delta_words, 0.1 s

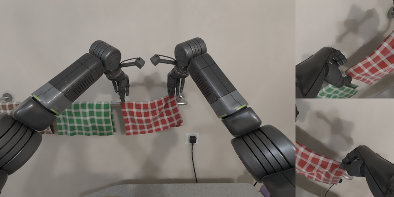R 105 126 562, -1 97 26, -4 -26 97, 0, tips 12 56 119, 21 49 123, 3 61 126, -12 48 119, -28 54 110. L -102 136 560, 1 97 25, -6 25 -97, 41, tips 15 -18 124, 21 -75 125, 4 -75 125, -13 -75 122, -27 -78 109. Base. Head 0 14. Camera 1533, 0 25 97, 100 0 0

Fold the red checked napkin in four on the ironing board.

R right 0t507524484i498486493m502488494r500500500l500500500 L right 1 down 15 away 2 tipaway 0 open 1t500500500i500500500m499500500r500500500l500500500 B500500500
